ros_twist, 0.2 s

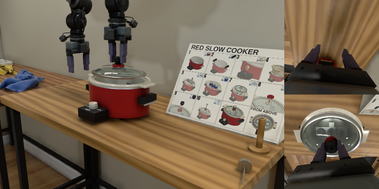R 331 -145 210, 0 0 -100, 26 -97 0, 37. L 320 121 141, 0 0 -100, 100 8 0, 72. Base. Camera -361 -991 369, 67 69 -26, 72 -70 0

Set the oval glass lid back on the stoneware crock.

right_twist: {linear: {x: -0.001, y: -0.001, z: -0.058}, angular: {x: 0.00, y: 0.00, z: 0.10}}
right_gripper: {position: 0.027}
left_twist: {linear: {x: 0.000, y: 0.000, z: 0.000}, angular: {x: 0.00, y: 0.00, z: 0.00}}
left_gripper: {position: 0.072}
cmd_vel: {linear: {x: 0.000, y: 0.000}, angular: {z: 0.00}}
